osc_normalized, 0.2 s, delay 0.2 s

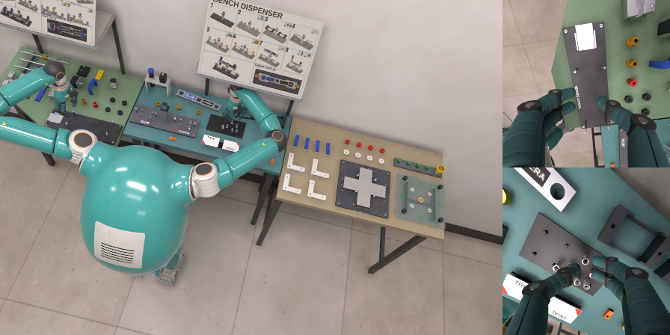R 545 -251 853, -1 1 -100, 61 -79 -1, 15, tips 0 -17 145, 12 16 146, -12 15 146. L 314 406 948, 1 0 -100, 98 -18 1, 30, tips 0 24 146, 12 -23 146, -12 -23 146. Base. Camera -600 -367 2462, 49 -1 -87, 21 -97 13

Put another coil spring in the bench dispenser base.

[0.002, 0.004, -0.068, -0.003, -0.002, -0.014, 0.75, 0.000, 0.000, 0.000, 0.000, 0.000, 0.000, 0.000, 0.000, 0.000, 0.000, 0.000, 0.000, 0.000, 0.000, 0.000, 0.53, 0.000, 0.000, 0.000, 0.000, 0.000, 0.000, 0.000, 0.000, 0.000, 0.000, 0.000, 0.000]
